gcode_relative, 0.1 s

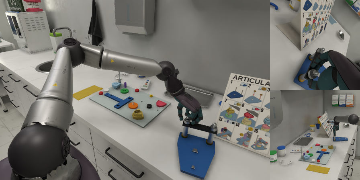R 560 -148 112, -1 1 -100, 29 -96 -1, 32, tips 15 24 124, 24 71 125, 6 70 125, -10 42 57, -22 41 52. Base. Camera -3 -321 549, 68 56 -48, 63 -78 -1

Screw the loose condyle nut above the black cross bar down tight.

G91 G1 X0.0 Y0.0 Z0.0 A0.0 B-0.1 C8.1 S35.7
M100 (ring) 0.0 -0.7 1.7
M100 (little) 0.5 -0.5 1.7
